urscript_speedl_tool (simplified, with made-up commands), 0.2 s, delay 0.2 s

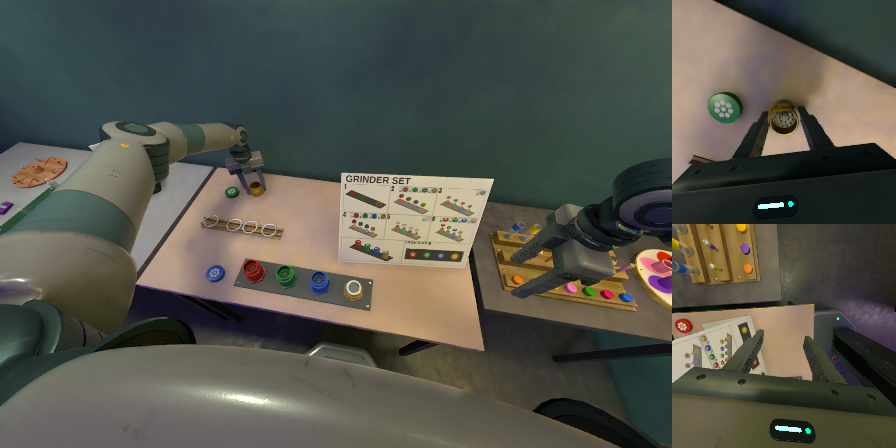R 402 468 189, 0 100 0, -38 0 -93, 74. L -341 700 669, 0 100 0, 94 0 35, 55. Base. Head 10 55. Camera 1520, 0 82 57, 100 0 0

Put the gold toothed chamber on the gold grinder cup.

right: speedl(in_tool([0.000, 0.000, 0.000, 0.00, 0.00, 0.00]), a=5)
right: rq_move(107)
left: speedl(in_tool([-0.043, 0.015, -0.090, -0.01, 0.02, -0.76]), a=5)
left: rq_move(157)
set_base([0.000, 0.000, 0.00])
set_head([0.00, 0.00])
